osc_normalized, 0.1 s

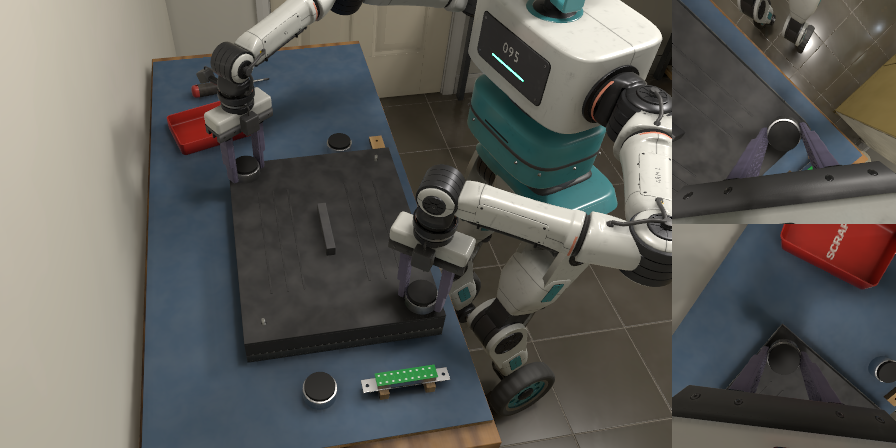R 632 -178 90, 0 0 -100, -96 -29 0, 57. L 466 263 90, 0 0 -100, -60 80 0, 58. Base. Camera 901 808 1020, -30 -61 -74, -90 43 1

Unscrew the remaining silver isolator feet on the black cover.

[0.000, 0.000, 0.000, 0.000, 0.000, 0.358, 0.17, 0.000, 0.000, 0.000, 0.000, 0.000, 0.357, 0.18, 0.000, 0.000, 0.000]
